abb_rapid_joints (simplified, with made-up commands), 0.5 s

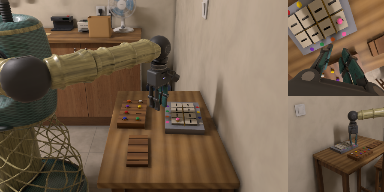R joints 105 27 82 97 103 87 -85, 741 12 83, 1 0 -100, -43 -90 0, 30. Torso joints 504. Camera 1008 -863 571, -31 84 -45, 94 35 0
MoveAbsJ [105.2,26.7,81.6,97.3,102.7,86.8,-85.1], v10, fine, tool0;
g_MoveTo 29.5;
Set_torso [503.7];

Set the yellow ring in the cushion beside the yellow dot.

MoveAbsJ [103.7,26.9,84.7,105.2,102.0,87.5,-113.7], v150, fine, tool0;
Set_torso [504.6];
